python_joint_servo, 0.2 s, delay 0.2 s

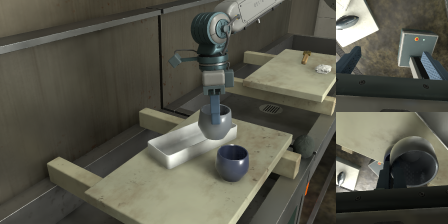R joints -12 117 104 -56 70 -139, 469 -510 1122, -1 16 -99, -52 -84 -13, 5. L joints -10 147 119 140 -57 18, 449 378 1194, 0 0 -100, 0 -100 0, 110. Torso joints 754. Camera 853 76 1478, -36 -82 -44, -91 41 -2
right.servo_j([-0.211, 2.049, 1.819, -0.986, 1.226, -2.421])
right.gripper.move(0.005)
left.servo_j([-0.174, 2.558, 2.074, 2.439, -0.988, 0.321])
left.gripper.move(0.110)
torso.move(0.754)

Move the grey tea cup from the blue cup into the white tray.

right.servo_j([-0.378, 2.058, 1.538, -0.911, 1.179, -2.365])
right.gripper.move(0.000)
